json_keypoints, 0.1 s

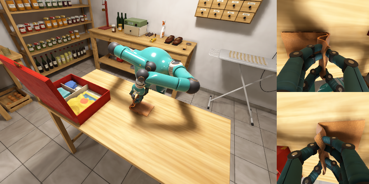R 413 90 96, 9 -20 -98, 3 98 -20, 0, tips 0 -11 145, 12 6 146, -12 6 147. L 485 91 95, -8 -20 -98, 3 -98 20, 2, tips 0 11 146, 12 -8 147, -12 -6 146. Base. Camera 1073 424 714, -69 -37 -63, -51 86 5
{"right": {"points": [403.0, 113.5, 212.8, 413.2, 79.9, 97.6, 413.7, 99.5, 93.6], "thumb": [0.0, -10.8, 145.4], "index": [11.5, 5.7, 146.1], "middle": [-11.5, 5.8, 146.8]}, "left": {"points": [494.8, 115.4, 212.2, 485.1, 80.3, 97.4, 484.5, 101.4, 93.0], "thumb": [0.0, 11.3, 145.9], "index": [11.5, -8.4, 146.7], "middle": [-11.5, -6.3, 146.4]}, "base": [0.0, 0.0, 0.000]}

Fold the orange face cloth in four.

{"right": {"points": [403.2, 134.6, 204.7, 412.8, 94.9, 91.4, 413.5, 114.3, 86.4], "thumb": [0.0, 15.9, 129.6], "index": [11.5, -15.5, 134.9], "middle": [-11.5, -16.4, 134.7]}, "left": {"points": [495.3, 135.9, 204.3, 484.9, 96.0, 91.2, 484.3, 115.3, 86.2], "thumb": [0.0, -16.8, 129.2], "index": [11.5, 13.6, 135.3], "middle": [-11.5, 15.3, 134.7]}, "base": [0.0, -0.1, 0.000]}
